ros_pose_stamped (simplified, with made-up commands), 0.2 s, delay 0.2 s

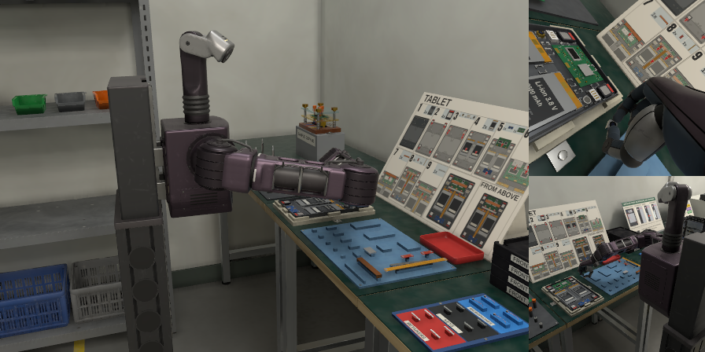R 504 72 36, 7 9 -99, 89 45 10, 2, tips 15 28 90, 16 48 92, 5 38 54, -9 35 48, -18 34 44. Base. Camera -90 -1266 565, 23 93 -28, 97 -24 -2
pose: {position: {x: 0.5035, y: 0.0722, z: 0.0361}, orientation: {x: 0.523, y: 0.851, z: 0.057, w: 0.006}}
gripper: {position: 0.0016}
thumb: {thumb_x: 0.0147, thumb_y: 0.0283, thumb_z: 0.0904}
index: {index_x: 0.0158, index_y: 0.0476, index_z: 0.0920}
middle: {middle_x: 0.0054, middle_y: 0.0375, middle_z: 0.0540}
ring: {ring_x: -0.0085, ring_y: 0.0352, ring_z: 0.0483}
little: {little_x: -0.0183, little_y: 0.0340, little_z: 0.0437}
base: {forward: 0.0000, left: 0.0000, turn_left: 0.000}

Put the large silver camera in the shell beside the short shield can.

pose: {position: {x: 0.5403, y: 0.1382, z: 0.0349}, orientation: {x: 0.646, y: 0.760, z: 0.071, w: 0.023}}
gripper: {position: 0.0000}
thumb: {thumb_x: 0.0154, thumb_y: 0.0337, thumb_z: 0.0878}
index: {index_x: 0.0164, index_y: 0.0432, index_z: 0.0897}
middle: {middle_x: 0.0054, middle_y: 0.0376, middle_z: 0.0539}
ring: {ring_x: -0.0087, ring_y: 0.0349, ring_z: 0.0486}
little: {little_x: -0.0180, little_y: 0.0341, little_z: 0.0436}
